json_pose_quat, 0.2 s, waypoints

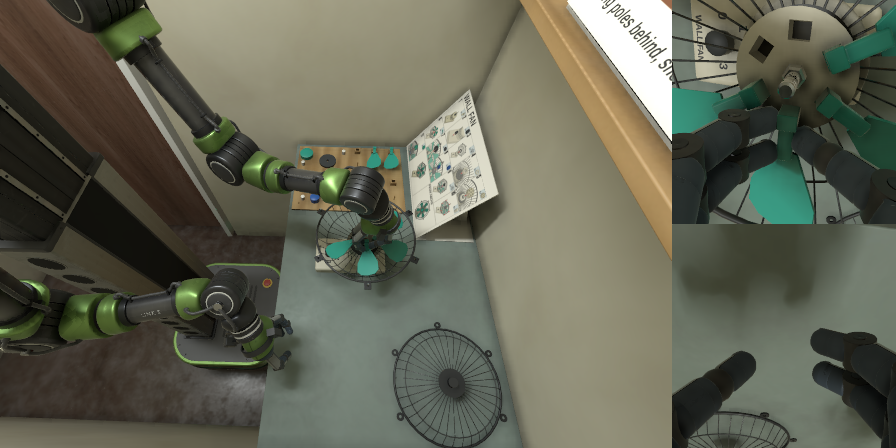R 374 -240 107, 34 7 -94, -21 98 0, 34, tips 0 -26 146, 12 25 146, -12 25 147. L 573 1 166, -17 -1 -98, 98 2 -17, 6, tips 0 13 145, 12 -11 147, -12 -10 146. Base. Camera 498 -359 877, -1 51 -86, 100 3 0
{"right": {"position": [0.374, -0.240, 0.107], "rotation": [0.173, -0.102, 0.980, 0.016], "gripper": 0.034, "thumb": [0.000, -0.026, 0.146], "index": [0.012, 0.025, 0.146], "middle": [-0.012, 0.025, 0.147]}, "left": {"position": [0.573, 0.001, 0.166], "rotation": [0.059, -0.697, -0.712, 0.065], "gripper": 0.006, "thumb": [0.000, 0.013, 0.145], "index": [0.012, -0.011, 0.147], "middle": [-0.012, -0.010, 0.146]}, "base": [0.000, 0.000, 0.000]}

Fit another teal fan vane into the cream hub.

{"right": {"thumb": [0.000, -0.027, 0.145]}, "left": {"position": [0.573, 0.001, 0.164], "gripper": 0.000, "thumb": [0.000, 0.003, 0.141], "index": [0.012, -0.001, 0.143], "middle": [-0.012, -0.002, 0.143]}}
